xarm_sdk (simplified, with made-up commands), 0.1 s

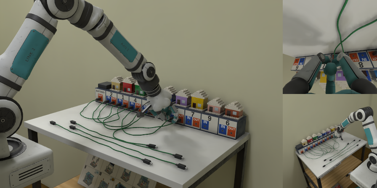R 702 -138 51, 52 -14 -85, 81 39 43, 22, tips 0 14 126, -14 8 108, 12 15 146, 16 -19 81, -18 -7 146. Base. Camera -357 -831 504, 76 60 -27, 62 -78 2
arm.set_servo_cartesian([701.6, -138.2, 51.4, 152.9, 18.3, 106.6])
arm.set_gripper_position(120)
arm.move_thumb(0.0, 13.6, 125.7)
arm.move_index(-13.8, 8.2, 107.5)
arm.move_middle(11.9, 14.9, 145.5)
arm.move_ring(15.6, -19.2, 81.4)
arm.move_little(-18.1, -6.7, 146.1)
base.move(0.0, 0.0, 0.0)

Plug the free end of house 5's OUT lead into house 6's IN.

arm.set_servo_cartesian([678.9, -141.1, 51.4, 153.5, 18.4, 99.3])
arm.set_gripper_position(155)
arm.move_thumb(0.0, 27.7, 101.0)
arm.move_index(-20.1, 6.6, 93.7)
arm.move_middle(11.2, 14.4, 146.6)
arm.move_ring(12.7, -17.1, 92.6)
arm.move_little(-17.7, -6.9, 146.2)
base.move(0.1, 0.0, 0.0)
